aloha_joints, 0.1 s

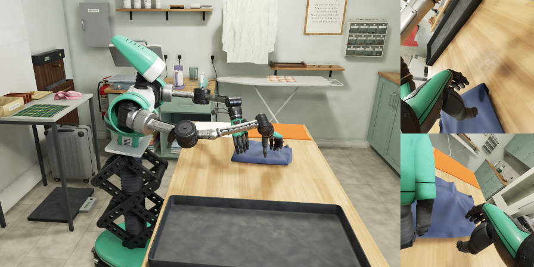R joints 86 23 -54 43 90 -71 -50, 702 -155 220, 6 9 -99, 50 86 11, 60, tips 15 9 124, 21 84 125, 4 84 125, -12 85 121, -28 87 109. L joints 93 7 -77 70 83 -68 -28, 557 -123 220, 19 14 -97, -8 99 13, 60, tips 15 -10 124, 21 -84 125, 4 -84 125, -12 -85 122, -27 -87 109. Torso joints 219. Base. Camera 511 -1627 879, -9 93 -37, 100 9 0
[1.621, 0.115, -1.345, 1.220, 1.449, -1.187, -0.491, 0.62, 0.015, -0.010, 0.124, 0.021, -0.084, 0.125, 0.004, -0.084, 0.125, -0.012, -0.085, 0.122, -0.027, -0.087, 0.109, 1.495, 0.408, -0.936, 0.749, 1.579, -1.245, -0.868, 0.63, 0.015, 0.009, 0.124, 0.021, 0.084, 0.125, 0.004, 0.084, 0.125, -0.012, 0.085, 0.121, -0.028, 0.087, 0.109, 0.219, 0.000, 0.000, 0.000]

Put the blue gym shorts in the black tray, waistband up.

[1.621, 0.023, -1.355, 1.111, 1.436, -1.177, -0.538, 0.62, 0.015, -0.009, 0.124, 0.021, -0.084, 0.125, 0.004, -0.084, 0.125, -0.012, -0.085, 0.122, -0.027, -0.087, 0.109, 1.499, 0.380, -0.924, 0.679, 1.595, -1.254, -0.946, 0.63, 0.015, 0.009, 0.124, 0.021, 0.084, 0.125, 0.004, 0.085, 0.125, -0.013, 0.085, 0.122, -0.028, 0.087, 0.109, 0.219, 0.000, 0.000, 0.000]
